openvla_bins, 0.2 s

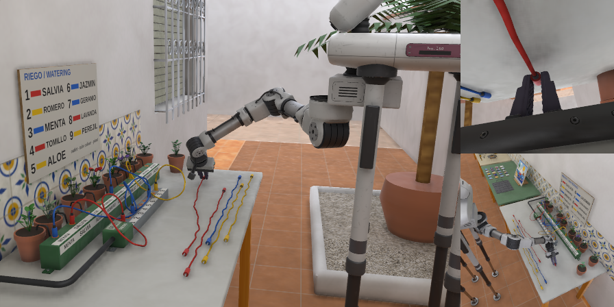R -114 98 1968, 9 55 83, -99 -6 15, 12. Base. Camera 592, 2 -97 -23

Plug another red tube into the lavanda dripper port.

120 110 122 110 146 135 0 128 128 128
